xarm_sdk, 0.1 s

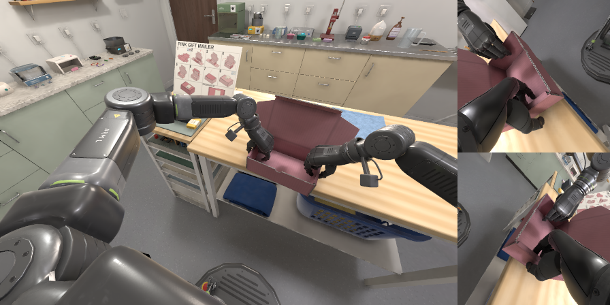R 498 -94 897, 13 -9 -99, 11 99 -8, 2, tips 15 33 123, 16 55 124, 6 45 74, -10 41 64, -21 39 57. L 526 114 873, 16 17 -97, 10 98 18, 28, tips 15 -16 124, 16 -75 125, 6 -44 75, -10 -40 66, -22 -39 60. Base. Head 24 44. Camera 98 34 1354, 61 29 -74, 41 -91 -3
right.set_servo_cartesian([497.9, -94.4, 897.3, -175.4, 7.8, 174.2])
right.set_gripper_position(21)
right.move_thumb(15.4, 32.5, 123.5)
right.move_index(16.4, 54.9, 123.5)
right.move_middle(6.4, 45.0, 74.0)
right.move_ring(-10.1, 40.9, 64.0)
right.move_little(-21.2, 39.3, 57.4)
left.set_servo_cartesian([525.6, 114.1, 873.2, 169.3, 8.1, 172.7])
left.set_gripper_position(250)
left.move_thumb(15.1, -16.2, 124.1)
left.move_index(15.6, -75.3, 125.3)
left.move_middle(5.9, -43.7, 74.6)
left.move_ring(-9.9, -40.2, 65.9)
left.move_little(-21.7, -39.2, 59.9)
base.move(0.0, 0.0, 0.0)
head.move(24.1, 44.0)

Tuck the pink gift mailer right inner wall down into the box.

right.set_servo_cartesian([499.0, -99.0, 899.1, -184.9, 8.0, 172.3])
right.set_gripper_position(0)
right.move_thumb(18.5, 61.3, 111.5)
right.move_index(21.0, 33.0, 112.0)
right.move_middle(6.4, 44.8, 70.3)
right.move_ring(-10.1, 41.2, 61.1)
right.move_little(-20.9, 40.0, 55.4)
left.set_servo_cartesian([524.9, 118.7, 864.1, 168.0, 7.6, 172.5])
left.set_gripper_position(243)
left.move_thumb(15.2, -16.3, 123.8)
left.move_index(16.6, -73.0, 125.3)
left.move_middle(5.8, -43.8, 74.6)
left.move_ring(-10.0, -40.1, 65.5)
left.move_little(-21.5, -39.3, 60.0)
